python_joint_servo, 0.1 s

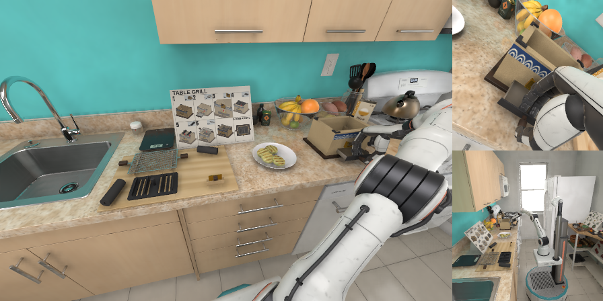R joints 71 36 55 11 86 -94, 416 -619 51, 4 -1 -100, 99 -14 4, 26, tips 22 42 176, 34 88 178, 8 89 178, -15 61 79, -31 60 72. Torso joints 332. Base. Camera 25 129 506, 78 -23 -58, -29 -96 0
arm.servo_j([1.240, 0.632, 0.954, 0.195, 1.495, -1.645])
arm.gripper.move(0.026)
arm.move_thumb(0.022, 0.042, 0.176)
arm.move_index(0.034, 0.088, 0.178)
arm.move_middle(0.008, 0.089, 0.178)
arm.move_ring(-0.015, 0.061, 0.079)
arm.move_little(-0.031, 0.060, 0.072)
torso.move(0.332)
base.move(0.000, 0.000, 0.000)

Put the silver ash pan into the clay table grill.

arm.servo_j([1.233, 0.642, 0.937, 0.197, 1.491, -1.637])
arm.gripper.move(0.011)
arm.move_thumb(0.026, 0.076, 0.164)
arm.move_index(0.031, 0.068, 0.171)
arm.move_middle(0.008, 0.073, 0.171)
arm.move_little(-0.030, 0.059, 0.073)
